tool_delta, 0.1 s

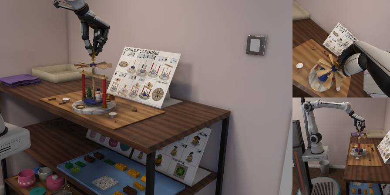R -242 171 1409, 0 100 3, 59 -2 81, 2, tips 21 55 176, 34 79 177, 10 77 178, -14 60 80, -31 59 73. Base. Camera 456, 1 27 96, 100 -3 0

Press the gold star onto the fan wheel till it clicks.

R500500505500500500498t503531487i497486495m498484491r500500500l501500500 B500500500
